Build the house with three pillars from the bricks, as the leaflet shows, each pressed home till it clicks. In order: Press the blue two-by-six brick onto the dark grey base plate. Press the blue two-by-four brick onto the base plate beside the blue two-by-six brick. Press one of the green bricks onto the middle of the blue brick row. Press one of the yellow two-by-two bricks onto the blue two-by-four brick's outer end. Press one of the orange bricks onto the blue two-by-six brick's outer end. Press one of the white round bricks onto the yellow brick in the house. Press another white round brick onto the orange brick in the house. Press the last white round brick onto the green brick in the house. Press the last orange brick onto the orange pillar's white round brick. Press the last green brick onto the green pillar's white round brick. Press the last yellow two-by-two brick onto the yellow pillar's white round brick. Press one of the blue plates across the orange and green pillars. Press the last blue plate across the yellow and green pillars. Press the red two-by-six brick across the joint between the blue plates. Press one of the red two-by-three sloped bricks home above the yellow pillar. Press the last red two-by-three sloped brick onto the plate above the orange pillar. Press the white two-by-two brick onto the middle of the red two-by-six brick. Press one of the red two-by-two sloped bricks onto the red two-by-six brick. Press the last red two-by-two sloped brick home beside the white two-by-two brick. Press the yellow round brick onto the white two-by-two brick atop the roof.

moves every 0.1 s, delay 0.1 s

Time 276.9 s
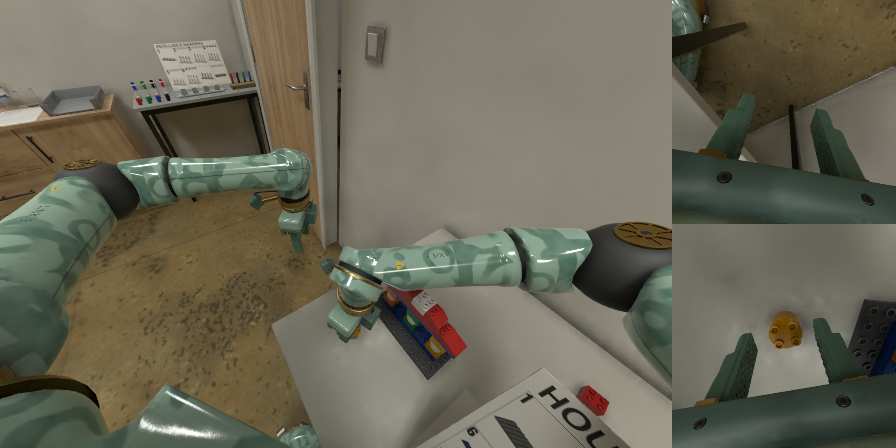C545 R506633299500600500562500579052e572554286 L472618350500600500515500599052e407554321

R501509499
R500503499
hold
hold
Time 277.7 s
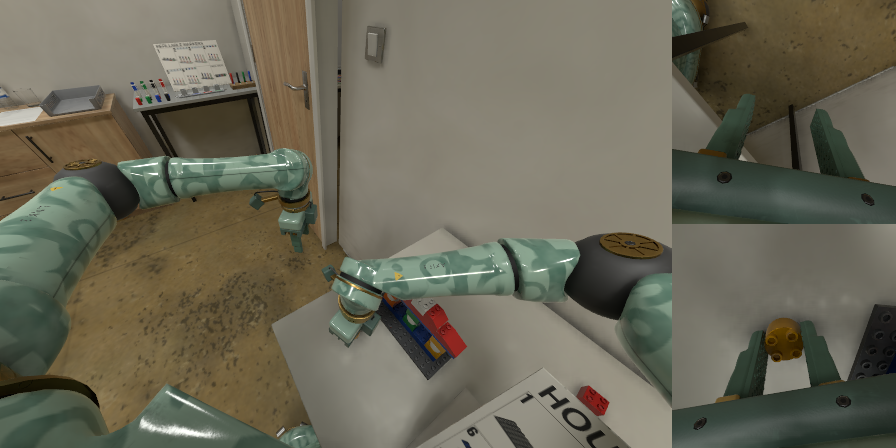C545 R506636299500600500562500579030e572555286 L472618350500600500515500599052e407554321

R500499500500500500500
R500500499
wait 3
R500490500
R501479500500501500500
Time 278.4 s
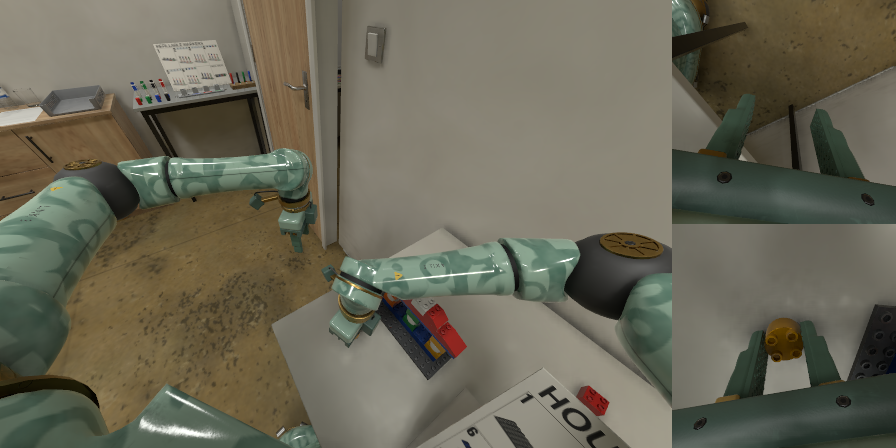C545 R506635299500600500561500579030e572554286 L472618350500600500515500599052e407554321

R501468500500503500500
R502461499499505500500
R505454500499507500500
R509450501499508500500
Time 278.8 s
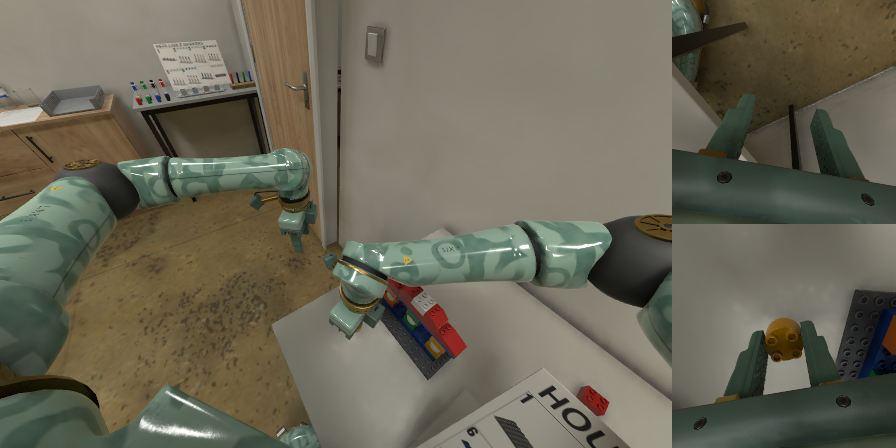C545 R507623299500600500564500576030e575547286 L472618350500600500515500599052e407554321

R515450501500509500500
R522452502500509500500
R532462503499509500500
R541473504499509499500
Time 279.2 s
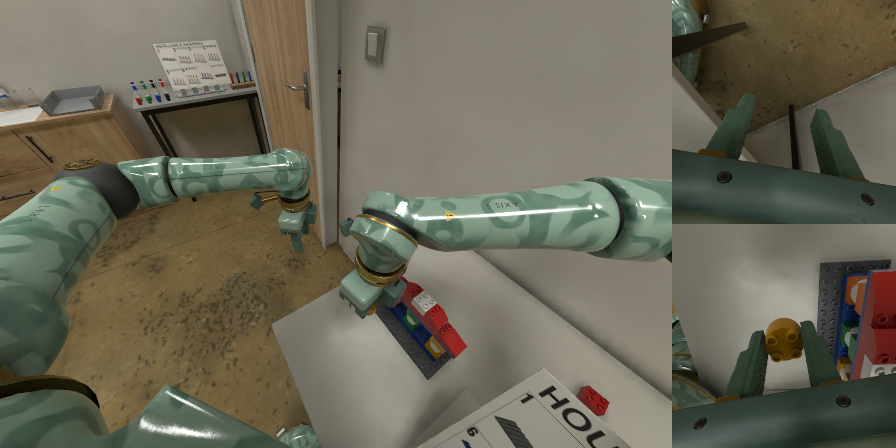C545 R514600300499600501574500567030e586532282 L472618350500600500515500599052e407554321

R545487504499508499500
R543496504499507500500
R536503503499506500500
R528506503500504499500
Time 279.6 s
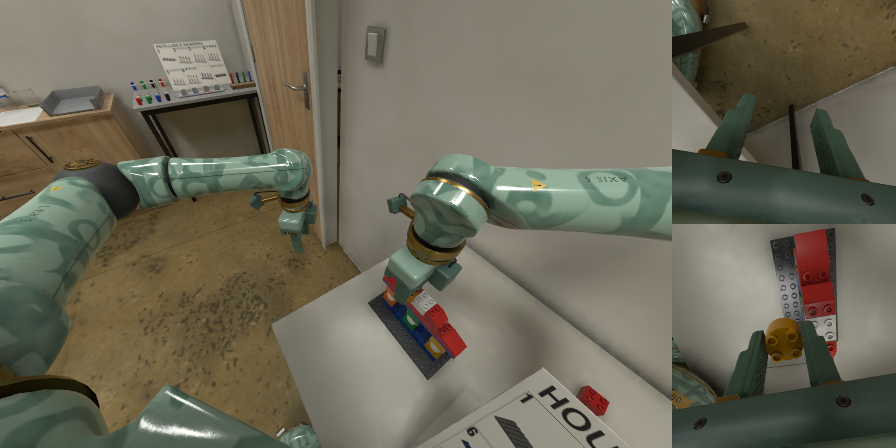C545 R532595302499600499582501558030e599530273 L472618350500600500515500599052e407554321

R518508502500503499500
R509509500
R503506500
hold
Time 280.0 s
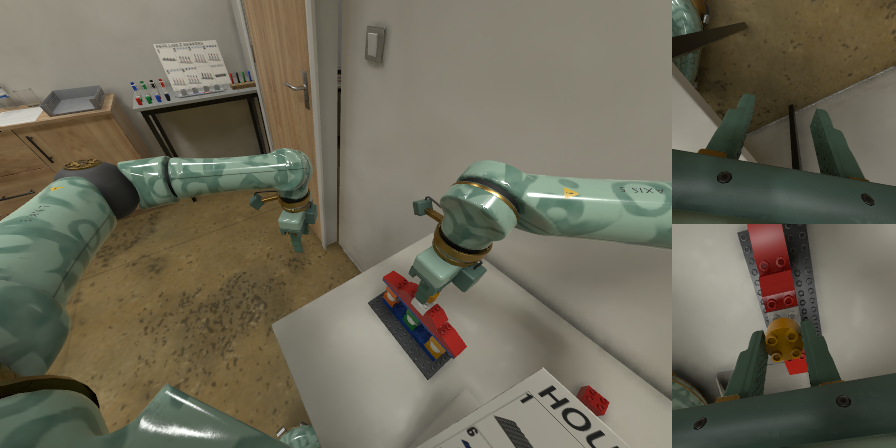C545 R539599303500600499584501555030e602531271 L472618350500600500515500599052e407554321

hold
hold
R500504499
R500508499501501500500
R500508499
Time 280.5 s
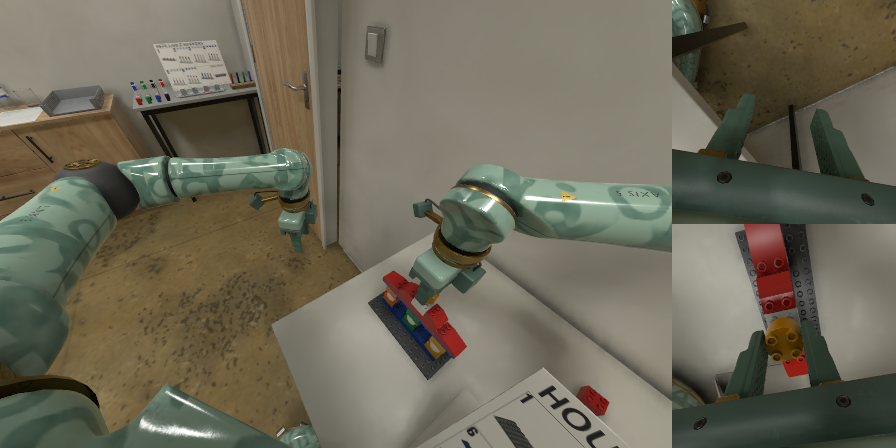C545 R539600303500600499584501555030e603532271 L472618350500600500515500599052e407554321

R500505499
R500503499
R500502499
R500502499
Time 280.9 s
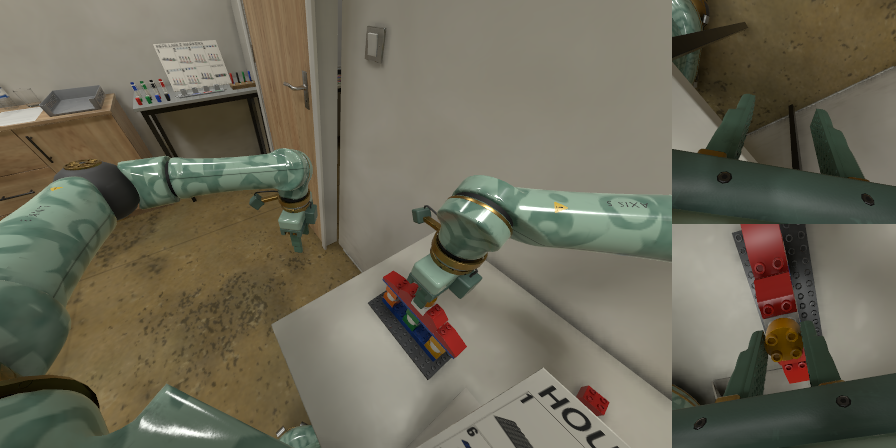C545 R539602303500600500584500554030e603534271 L472618350500600500515500599052e407554321

R500503499
R500505499
R500508499
R500508499
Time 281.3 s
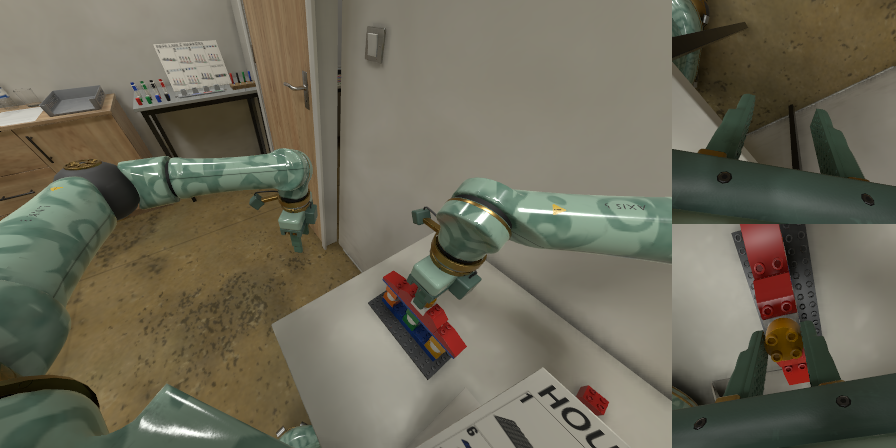C545 R539603303500600500584500554030e603534271 L472618350500600500515500599052e407554321

hold
hold
R500502499
R500499499
hold
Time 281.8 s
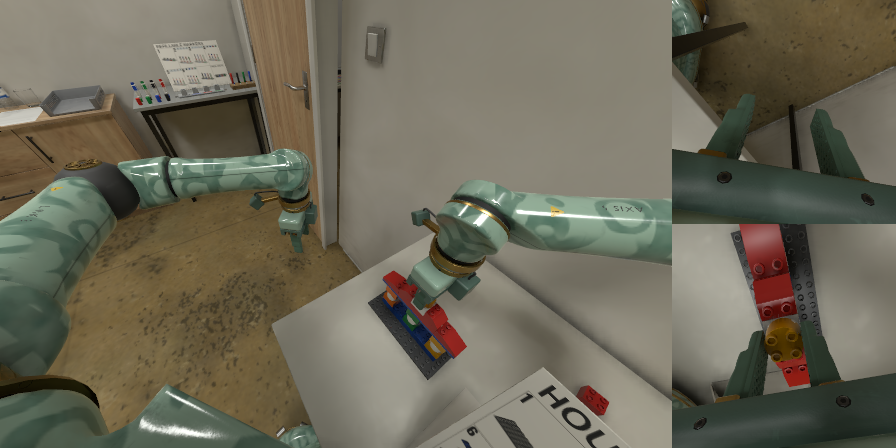C545 R539604303500600500584500554031e603535271 L472618350500600500515500599052e407554321

R500499499500500500521
hold
hold
hold
